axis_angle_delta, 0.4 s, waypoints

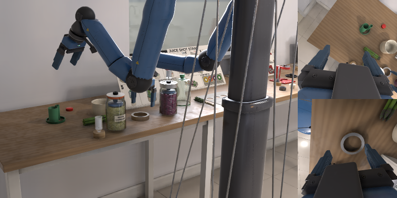R 523 -2 92, 5 3 -100, 86 50 6, 94. L 487 405 334, 48 22 -85, 43 -90 0, 94. Base. Camera -899 958 597, 79 -55 -27, -57 -82 0

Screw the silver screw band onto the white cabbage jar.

right position: 2.7 0.1 -3.3; rotation: -0.14 0.18 0.97 15.1
left position: 0.0 0.0 0.0
base: 0.0 0.0 0.0
